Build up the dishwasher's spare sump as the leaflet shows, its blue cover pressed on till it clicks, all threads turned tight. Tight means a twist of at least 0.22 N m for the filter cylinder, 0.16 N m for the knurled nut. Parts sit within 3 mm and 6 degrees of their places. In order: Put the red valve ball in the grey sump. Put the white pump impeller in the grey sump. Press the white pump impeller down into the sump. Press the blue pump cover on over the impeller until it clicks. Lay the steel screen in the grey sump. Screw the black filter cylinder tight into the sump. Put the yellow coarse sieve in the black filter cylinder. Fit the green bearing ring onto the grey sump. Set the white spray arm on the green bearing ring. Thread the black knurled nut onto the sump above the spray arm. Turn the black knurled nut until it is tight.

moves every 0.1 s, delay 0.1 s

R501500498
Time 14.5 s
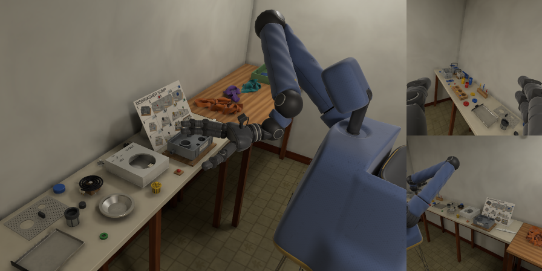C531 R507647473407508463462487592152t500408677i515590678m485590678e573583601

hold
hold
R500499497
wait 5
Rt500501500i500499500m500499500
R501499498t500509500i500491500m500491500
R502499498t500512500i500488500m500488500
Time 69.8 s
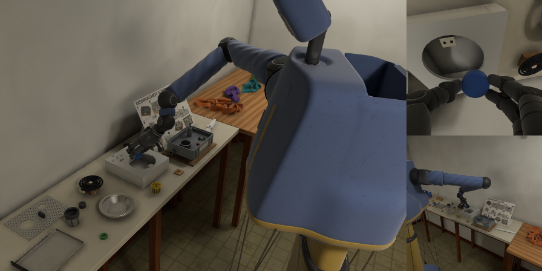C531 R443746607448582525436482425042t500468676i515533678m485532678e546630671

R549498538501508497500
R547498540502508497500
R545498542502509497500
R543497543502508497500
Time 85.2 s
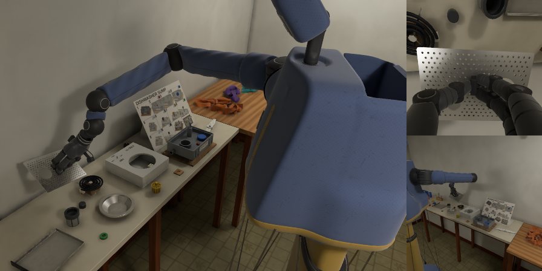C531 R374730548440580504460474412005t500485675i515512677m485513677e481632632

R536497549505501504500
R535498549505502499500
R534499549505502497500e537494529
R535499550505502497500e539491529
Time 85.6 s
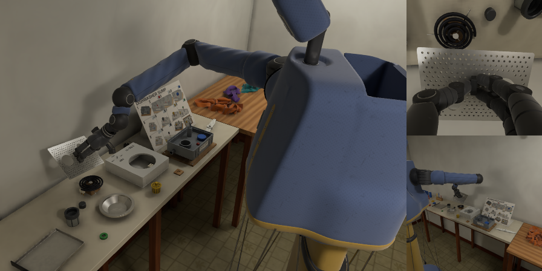C531 R389729570436576511459478412005t500485675i515512677m485513677e500630649

R536499550505502497500e539491525
R536498549505503497500e539492524
R535499549506503497500e538493521
R535499550506502496500e541493521
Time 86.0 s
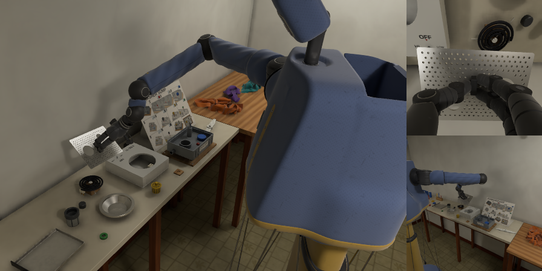C531 R405729592440578518455486412005t500485675i515512677m485513677e518626660

R535499549505502496500e543494519
R535498550505503497500e545494519
R535498548506503497500e542495516
R536498549506502496500e544493515
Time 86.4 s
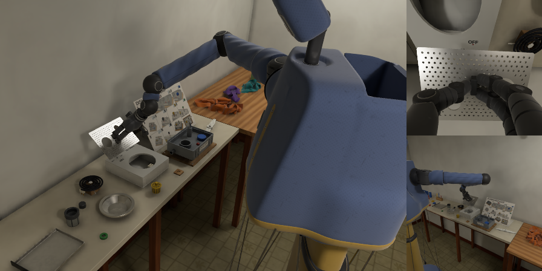C531 R420729614444579526452495412005t500485675i515512677m485513677e536623669

R537498547505502496500
R539497545505503496500
R542498543505503496500
R545498540505502496500
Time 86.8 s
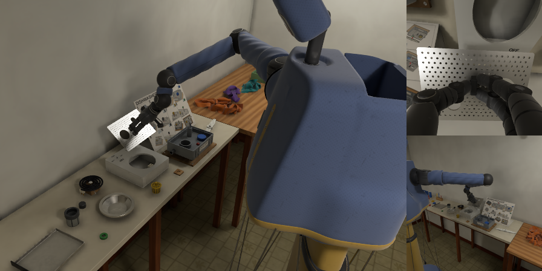C531 R437729634450580533449504414005t500485675i515512677m485513677e556620675

R549498537505502496500
R552498532504502494500
R553498529501503492500
R553497526497502489500
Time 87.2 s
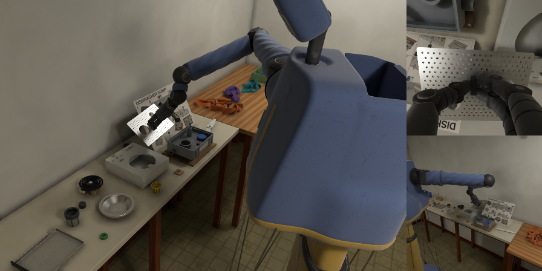C531 R459729650457582539448513416005t500485675i515512677m485513677e577618677

R554497524491502483500
R555497524485501480500
R554497524482501479500
R553497523481501480500e525497497
